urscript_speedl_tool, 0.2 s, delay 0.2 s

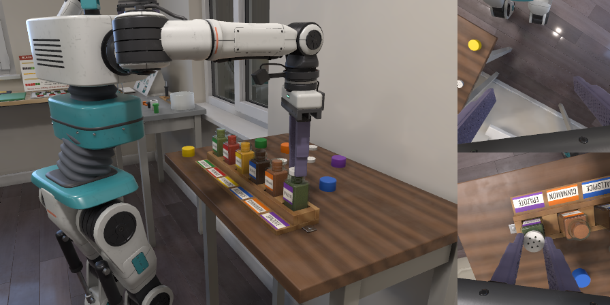R 140 286 728, 1 100 0, -9 0 100, 33. L -310 53 1354, 0 100 0, -90 0 43, 128. Base. Camera 412, -1 33 95, 100 2 0

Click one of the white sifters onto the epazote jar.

speedl(in_tool([-0.001, 0.000, 0.018, 0.00, 0.00, 0.00]), a=5) # right
rq_move(209) # right
speedl(in_tool([0.000, 0.000, 0.000, 0.00, 0.00, 0.00]), a=5) # left
rq_move(0) # left
set_base([0.000, 0.000, 0.00])
